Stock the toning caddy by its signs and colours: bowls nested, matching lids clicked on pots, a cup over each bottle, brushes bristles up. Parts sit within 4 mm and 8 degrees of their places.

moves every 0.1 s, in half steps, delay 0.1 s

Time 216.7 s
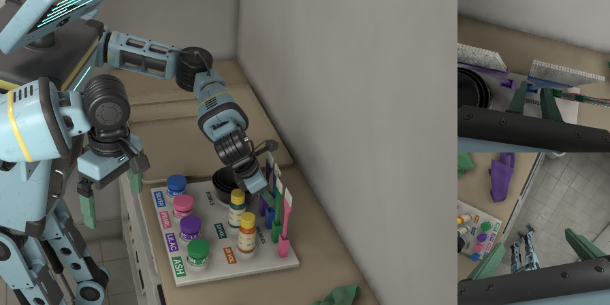C536 R463694468499600500445499416110e390659456 L546776577550585514527500404025e491714639

hold
hold
L500500500500500500482
hold
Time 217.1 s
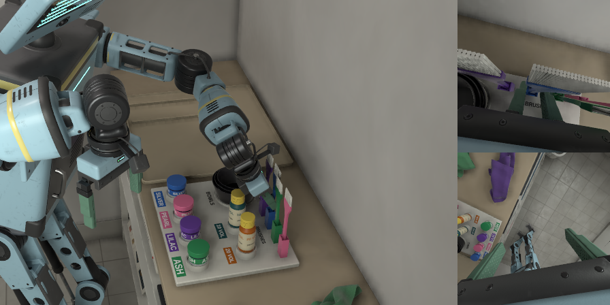C536 R463694468499600500445499416110e390659456 L547778577551585514527500404025e490715639

hold
hold
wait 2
L500496500
L498494499499500497500
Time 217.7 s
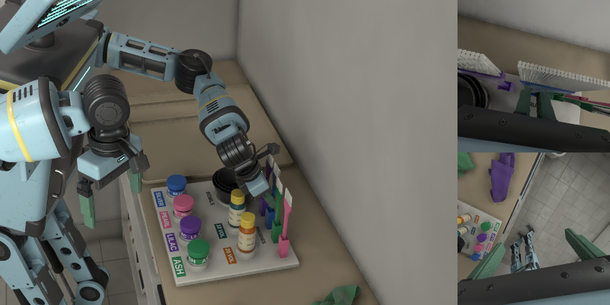C536 R463694468499600500445499416110e390659456 L547778577551585514527500404011e490715639

L498494499501500496500
L497498501
hold
hold
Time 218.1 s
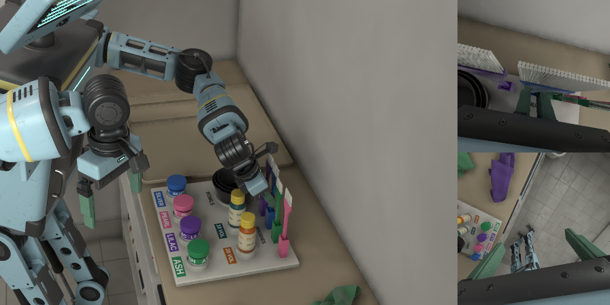C536 R463694468499600500445499416110e390659456 L546777577552584514527500404011e491715639

hold
L500504500
L500506500
L500506500
hold
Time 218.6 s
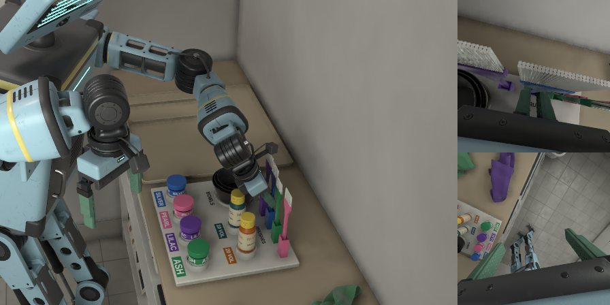C536 R463694468499600500445499416110e390659456 L546778577552584514527500404011e490715639

hold
hold
L500500500500500500514
hold
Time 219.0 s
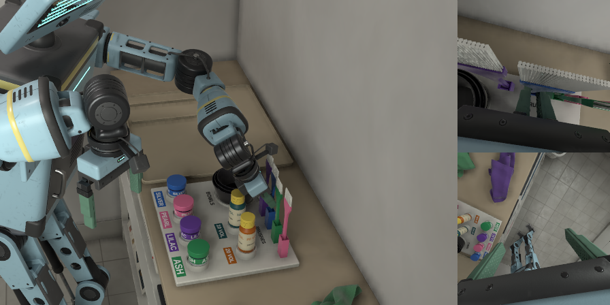C536 R463694468499600500445499416110e390659456 L546778577552584514527500404012e490715639

hold
hold
L492486497
L476462493e504474505
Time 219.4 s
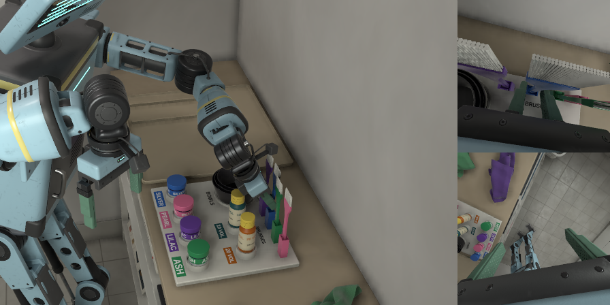C536 R463694468499600500445499416110e390659456 L546778577552584514527500404025e490715639

L463436490e506458509
L455416489e506452509
L452412490499506509540e506454513
L457420493496514521540e503458521
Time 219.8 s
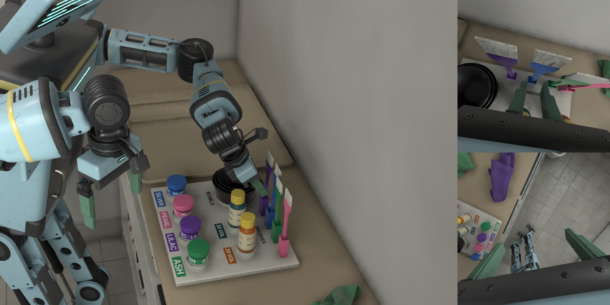C536 R463694468499600500445499416110e390659455 L538763575552584514526499403025e492708641

L460430495494518530540
L460436495495520533540
L457438496497522534540
L457434496497522534529
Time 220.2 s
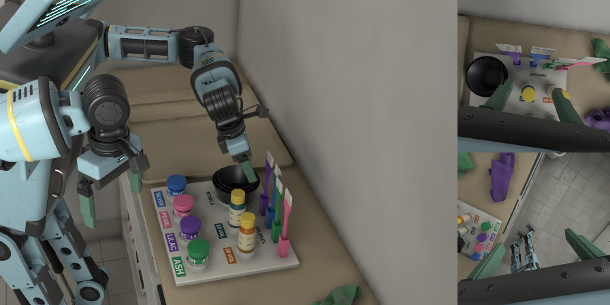C536 R463694468499600500445499416110e390658456 L529748573534594504512500401078e492700645

L459434497499520533500
L460436499499520533500
L465456498501518527500
L475490498502512518500
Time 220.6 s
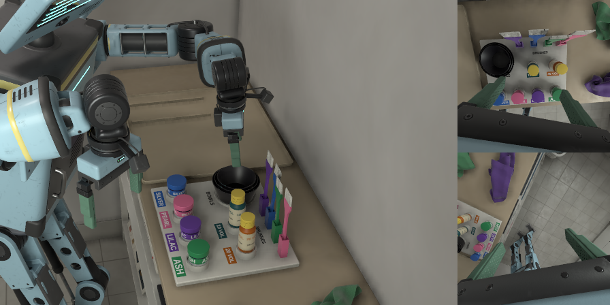C536 R463694468499600500445499416110e390658456 L520734573511599499497500400100e492695645

L487512498501506510500
L497510501499502504500
hold
hold
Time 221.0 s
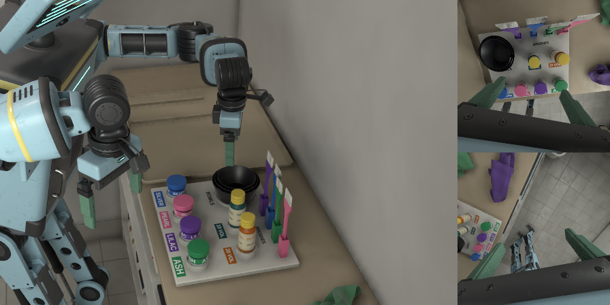C536 R463694468499600500445499416110e390658456 L518734573504600500492500400100e492696644

L498500499
L504498501499498497500
L513494502500494493500e501486503
L525508502501490484460
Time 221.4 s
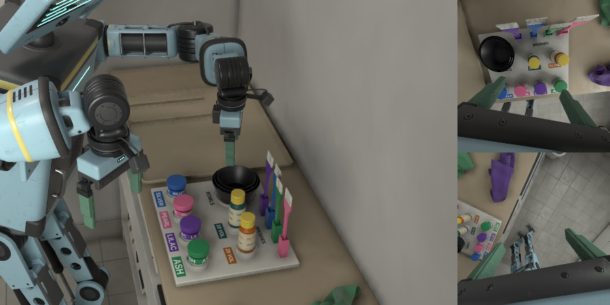C536 R463694468499600500445499416110e390658456 L518734573505600500493500400100e492696644

L535536502499484476460
L544558503500480471460
L545566504501480469460
L545566504501480469462
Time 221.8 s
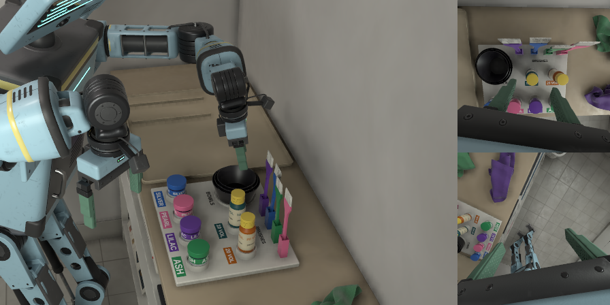C536 R463694468499600500445499416110e390659455 L526743573523597502506501400056e492697646

L544564506504480469500
L544564506506480470500
L543566504506480470500e497526479
L536562504504484476500e496524481
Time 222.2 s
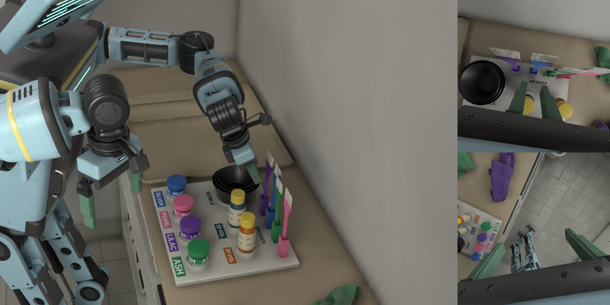C536 R463694468499600500445499416110e390659456 L536757574543590510521501402025e492703644

L521554502503492485500
L509538501502496494500
L502520501
hold
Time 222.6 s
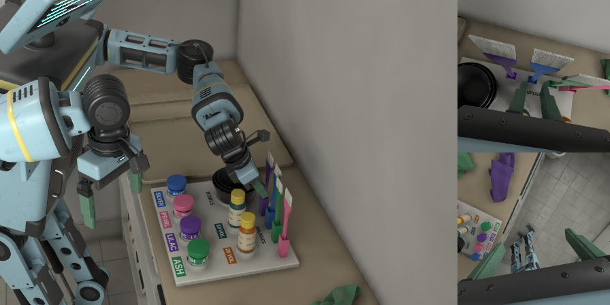C536 R463694468499600500445499416110e390658456 L540767575551585515527500404025e491709640

hold
L512520503500502500500
L526540508498502499500
L531550511
L529544510
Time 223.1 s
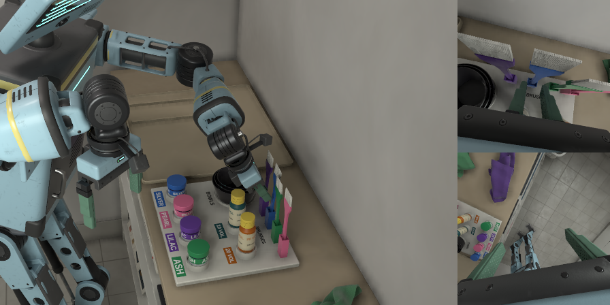C536 R463694468499600500445499416110e390658456 L542772576551585514527500404025e491711640

L518528505
L507510500
L501502498
hold
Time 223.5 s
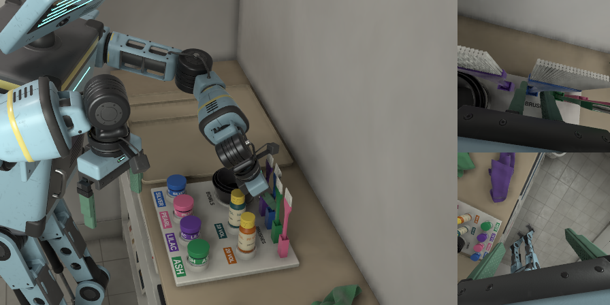C536 R463694468499600500445499416110e390658456 L547778577551585514526500404025e490715640

hold
L499500502500500500482
hold
hold
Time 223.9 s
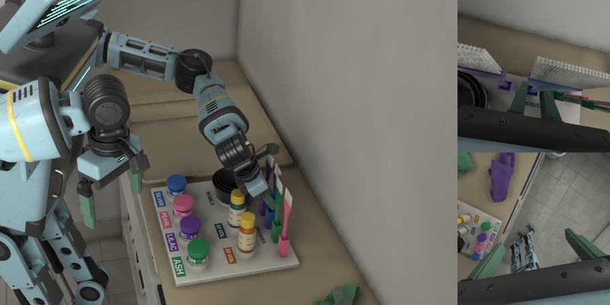C536 R463694468499600500445499416110e390658456 L546778577551585514526500404011e490715640

hold
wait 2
L500496500501500498500
L498494499
L498494499502500497500
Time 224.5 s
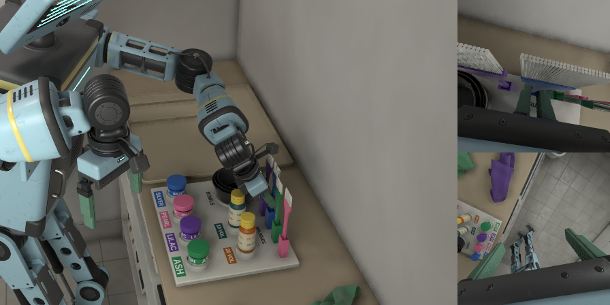C536 R463694468499600500445499416110e390658456 L546778577552584514527500404011e490715640

L498498499502500497500
L499500497
hold
L500500500
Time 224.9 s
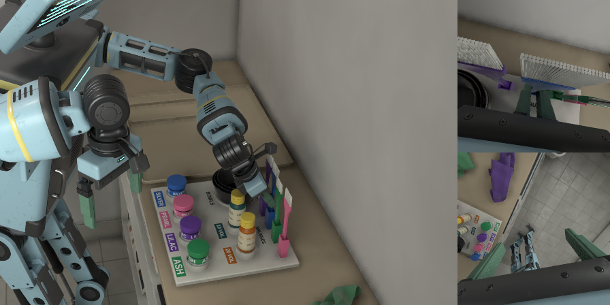C536 R463694468499600500445499416110e390658456 L546777577553583515527500404011e490715639

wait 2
L500504500
L500506500
L500506500
hold
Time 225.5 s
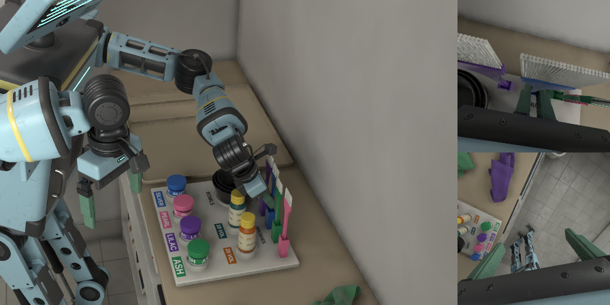C536 R463694468499600500445499416110e390658456 L546778577553583515527500404011e490715639

hold
hold
L500500500500500500514
hold
hold
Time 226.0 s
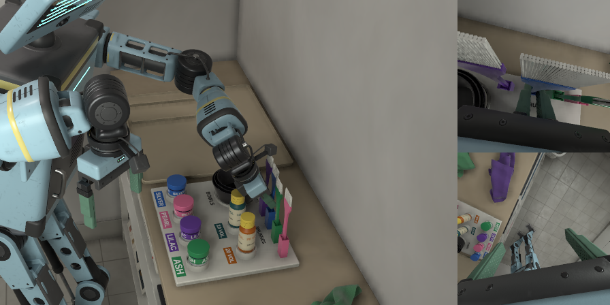C536 R463694468499600500445499416110e390658456 L546778577553583515526500404018e490715639

hold
L489486498
L476462493e504474505
L463436490e506458509
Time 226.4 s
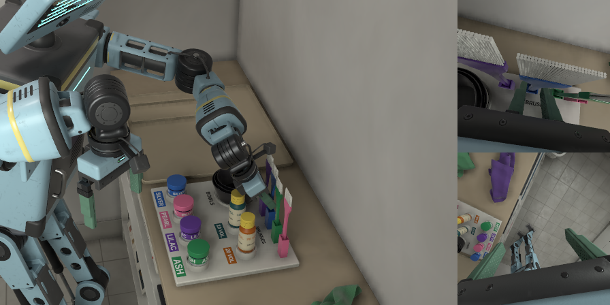C536 R463694468499600500445499416110e390658456 L545776576553583515526500404025e490715639

L453416488e506452509
L452414490499506509540e504454515
L458418491494514523540e504458522
L460428495493520532540e502464526
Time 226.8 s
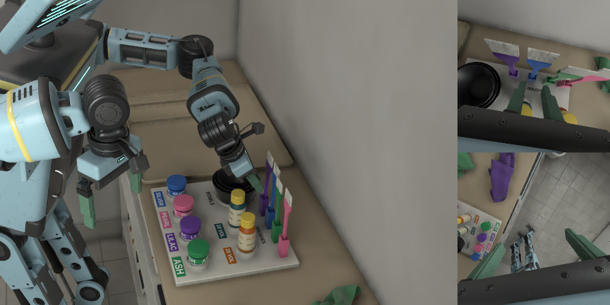C536 R463694468499600500445499416110e390659456 L535759574550586512523500403036e492705642

L459436497494522534540
L459434497497520534540
L459438497498520535528
L459434497499520533500
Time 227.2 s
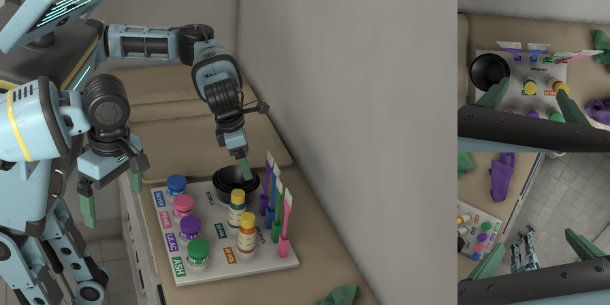C536 R463694469499600500445499416110e390658456 L526744573528596503508500400094e492699646

L460434499499520533500
L465454498500518529500
L477490499501512520500
L487510498501506510500
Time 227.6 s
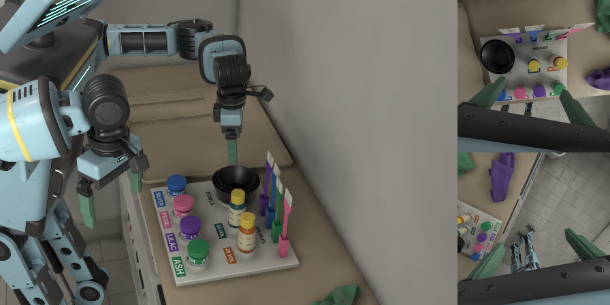C536 R463694468499600500445499416110e390658456 L518733573507600499494500400100e492694645

L496510499
L500502500500500500500
hold
hold
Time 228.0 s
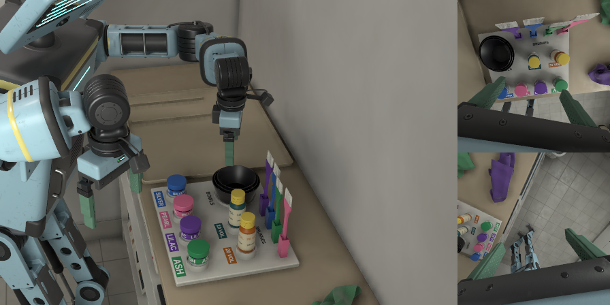C536 R463694468499600500445499416110e390658456 L517734573504600500492500400100e492695644

hold
hold
hold
hold
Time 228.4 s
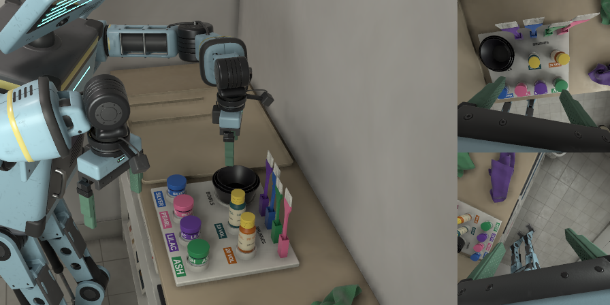C536 R463694468499600500445499416110e390658456 L517734573504600500492500400100e492695644

hold
hold
hold
hold
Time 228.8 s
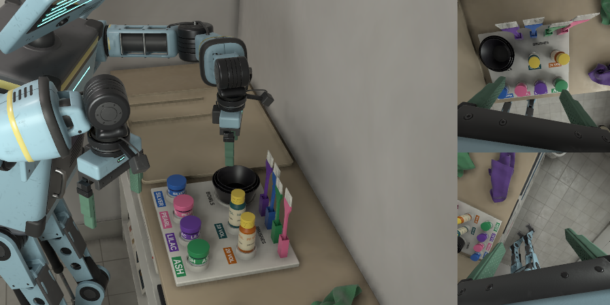C536 R463694468499600500445499416110e390658456 L517734573504600500492500400100e492695644

done
